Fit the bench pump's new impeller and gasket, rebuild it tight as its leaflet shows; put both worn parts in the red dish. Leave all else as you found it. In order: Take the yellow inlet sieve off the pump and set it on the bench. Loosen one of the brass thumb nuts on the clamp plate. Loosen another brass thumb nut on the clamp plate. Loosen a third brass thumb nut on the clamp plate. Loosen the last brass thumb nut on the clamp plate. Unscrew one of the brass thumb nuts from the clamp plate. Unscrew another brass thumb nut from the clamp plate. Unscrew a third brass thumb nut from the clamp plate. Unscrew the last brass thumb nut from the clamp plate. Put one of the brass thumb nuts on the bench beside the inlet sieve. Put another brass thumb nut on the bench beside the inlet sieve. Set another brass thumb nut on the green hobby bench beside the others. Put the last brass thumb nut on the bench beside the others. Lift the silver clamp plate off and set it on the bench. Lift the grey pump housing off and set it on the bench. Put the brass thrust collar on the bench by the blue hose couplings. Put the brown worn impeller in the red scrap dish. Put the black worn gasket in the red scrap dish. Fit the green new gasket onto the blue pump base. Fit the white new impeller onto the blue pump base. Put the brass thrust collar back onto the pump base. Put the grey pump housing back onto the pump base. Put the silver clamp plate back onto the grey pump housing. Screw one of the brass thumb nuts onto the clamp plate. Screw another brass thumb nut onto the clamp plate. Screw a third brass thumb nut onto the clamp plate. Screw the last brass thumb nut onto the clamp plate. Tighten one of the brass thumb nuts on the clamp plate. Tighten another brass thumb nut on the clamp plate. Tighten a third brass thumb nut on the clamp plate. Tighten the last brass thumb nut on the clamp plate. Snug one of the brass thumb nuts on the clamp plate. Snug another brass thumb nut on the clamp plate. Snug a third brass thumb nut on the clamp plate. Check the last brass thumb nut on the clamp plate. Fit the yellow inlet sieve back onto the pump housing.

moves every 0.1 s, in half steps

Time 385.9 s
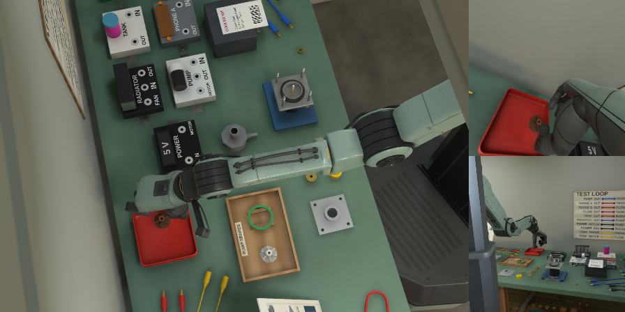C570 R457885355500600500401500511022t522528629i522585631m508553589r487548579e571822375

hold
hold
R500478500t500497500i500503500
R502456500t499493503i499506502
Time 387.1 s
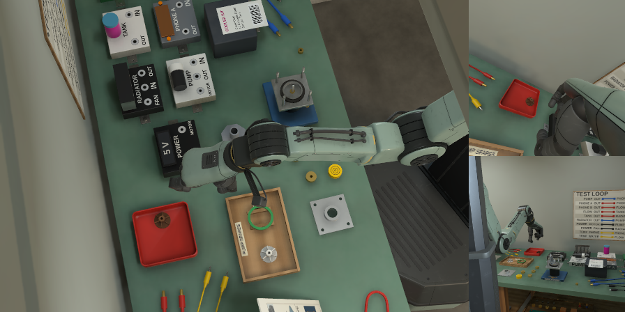C570 R484864364499600500400499503035t520519635i521594636m508553589r487548579e592838381

R587480551500494498500
R584482554500494496500
R579484560500492496500
R577486566500492498500
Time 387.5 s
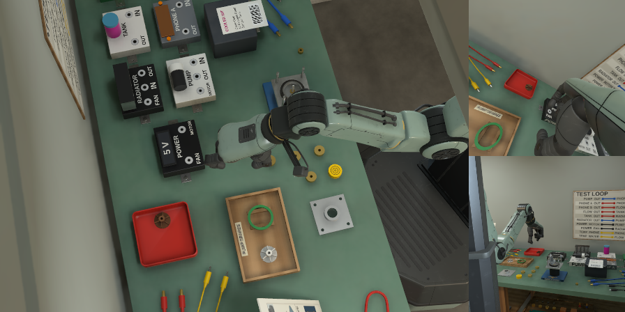C570 R503860377499600500400499497035t520519635i521594636m508553589r487548579e607844387

R574486569500494498500
R572488573500494496500
R565490578500492496500
R561494582500492498500
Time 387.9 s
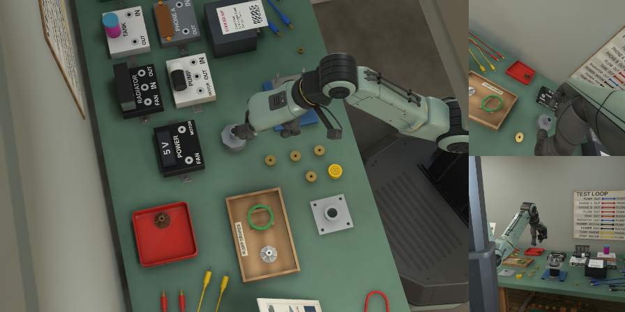C570 R518857393499600500400499492035t520519635i521594636m508553589r487548579e619847392

R556496585500494498500
R552498589500494496500
R545502592500494498500
R541508596502494498500
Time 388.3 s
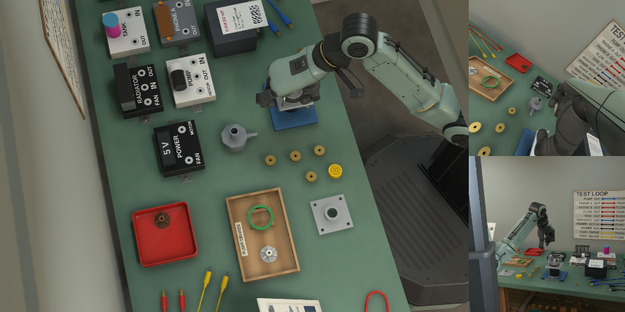C570 R529857413499600499401499487035t520519635i521594636m508553589r487548579e625848395

R531516590502494498500
R522524581500494498500
R515528558500496498500
R507530529
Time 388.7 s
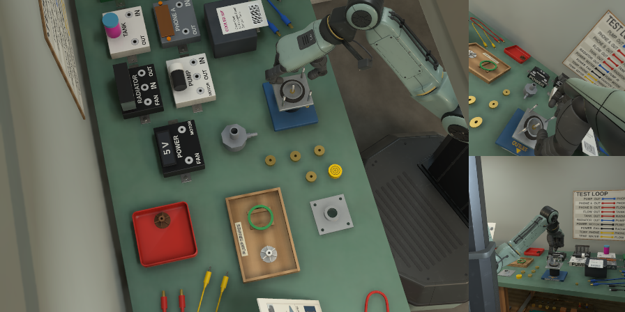C570 R533862428500600499401499483035t520519635i521594636m508553589r487548579e625848398

R501522508
R500510500
hold
hold
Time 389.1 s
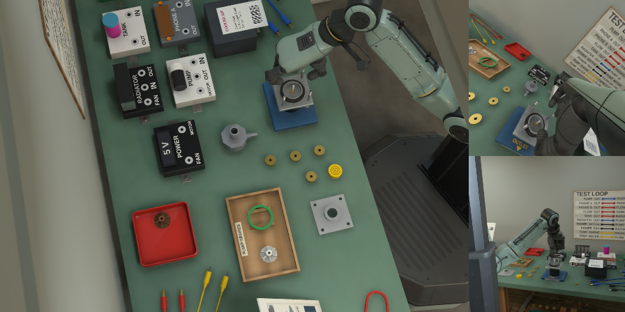C570 R534865428500600500401500483035t520519635i521594636m508553589r487548579e626848398

hold
hold
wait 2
R498520500
R496542500
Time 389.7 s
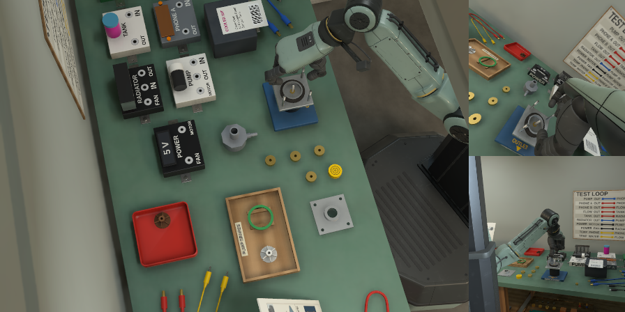C570 R533866428500600500401500483035t520519635i521594636m508553589r487548579e627848397

R498552500
R500550500
R502540500
R502528500
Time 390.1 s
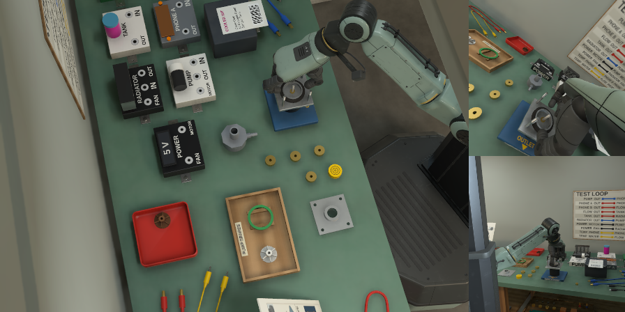C570 R533877429500600500401500483035t520519635i521594636m508553589r487548579e630849395

R500516498502498500500m500499501
R500506498r500500501
R500504498500500500500
hold
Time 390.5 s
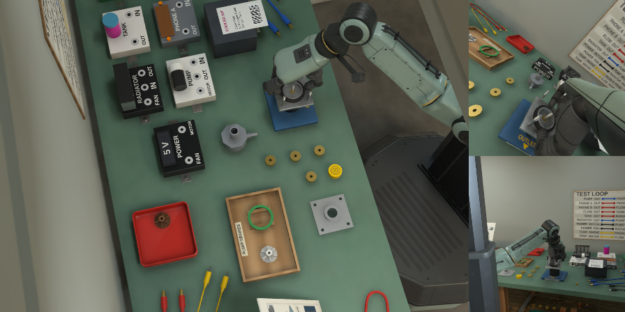C570 R533878429500600500401500483034t520519634i521594636m508552590r487548580e631849395

Rt501501497i501498497
Rt502505494i502495494
Ri501495495
Rt501504497i501495498
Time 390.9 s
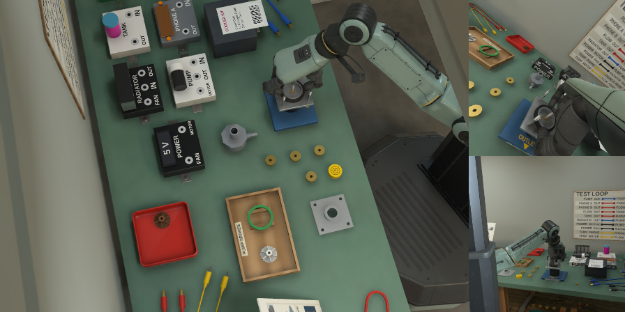C570 R533879429500600500401500483030t522522631i522591631m508552590r487548580e631849395

Rt499500502i500498500m500500499r500500499
Rt499502502i500495500m500500497r500500497
Rt499503501m500499496r500500496
Rt500504499i501496498m500500496
